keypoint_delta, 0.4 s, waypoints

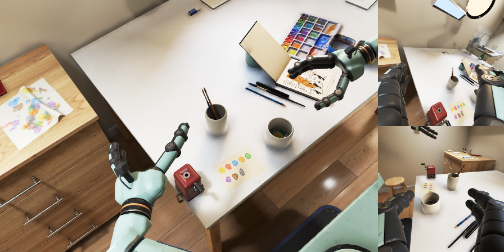R 294 798 642, -88 32 -33, -35 1 94, 124, tips 0 -74 177, 15 73 179, -15 73 179. L -162 630 373, 1 25 97, 94 -34 8, 152, tips 0 92 177, 15 -91 178, -15 -91 178. Camera 975, -9 83 54, 99 10 0

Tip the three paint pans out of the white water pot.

R474608486540486471490482446t500500500i500500500m500500500 L500500500
